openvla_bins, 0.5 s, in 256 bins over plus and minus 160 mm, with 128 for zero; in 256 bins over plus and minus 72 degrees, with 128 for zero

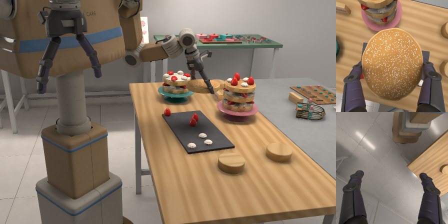R -211 -73 707, -3 92 40, 61 -30 73, 126, tips 0 -74 146, 0 74 147. L 154 -116 1434, 32 79 52, 45 36 -82, 126, tips 0 73 146, 0 -70 147. Base. Camera 1522, 3 -92 -40

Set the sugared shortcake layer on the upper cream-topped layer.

128 128 128 128 128 128 255 128 128 128 128 128 128 108 95 197 129 105 118 225 128 128 128 128 128 128 128 128 128
